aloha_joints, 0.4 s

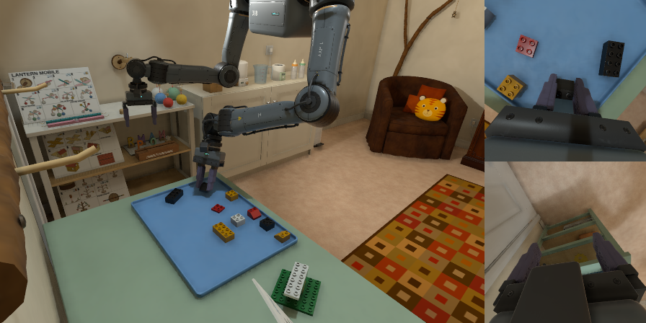R joints 10 -1 1 92 8 -99 82, 497 -248 943, 5 5 -100, -100 2 -5, 94. L joints 17 26 -67 92 -15 -81 -59, 373 131 822, 31 27 -91, 65 -76 0, 31. Torso joints 593. Base. Camera 670 964 1357, -42 -79 -45, -89 45 2
[0.289, 0.460, -1.165, 1.610, -0.256, -1.414, -1.037, 0.33, 0.167, -0.025, 0.024, 1.612, 0.140, -1.730, 1.432, 1.00, 0.593, 0.000, 0.000, 0.000]

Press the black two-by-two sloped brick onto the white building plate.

[0.124, 0.620, -0.908, 1.832, -0.364, -1.433, -1.104, 0.18, 0.168, -0.024, 0.024, 1.612, 0.140, -1.730, 1.432, 1.00, 0.593, 0.000, 0.000, 0.000]
